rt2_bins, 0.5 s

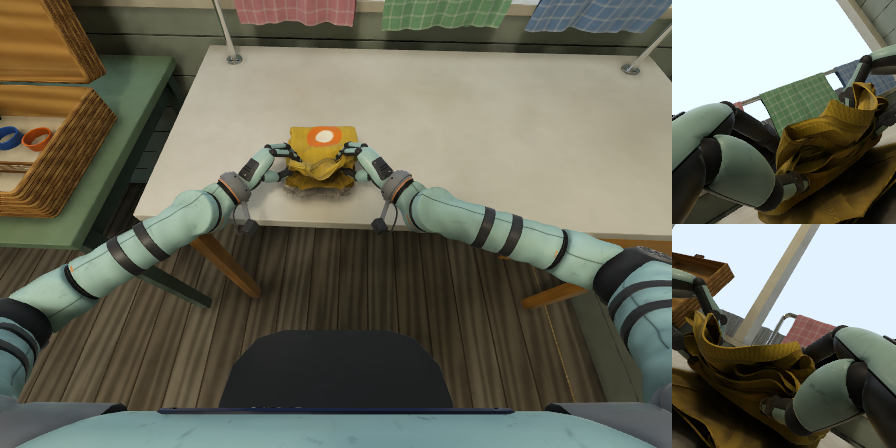R 506 -12 907, 46 66 -59, 59 27 76, 4, tips 14 32 103, 17 49 105, 3 49 104. L 505 86 907, 46 -67 -58, -58 27 -77, 4, tips 14 -32 104, 18 -49 105, 4 -47 104. Base. Head 0 54. Camera 128 0 1349, 47 0 -88, 0 -100 0

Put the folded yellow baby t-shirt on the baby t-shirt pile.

0 130 129 128 128 128 128 255 126 114 137 128 138 133 128 133 130 130 127 128 128 128 128 255 126 144 138 129 117 134 127 122 131 128 128 128 128 128
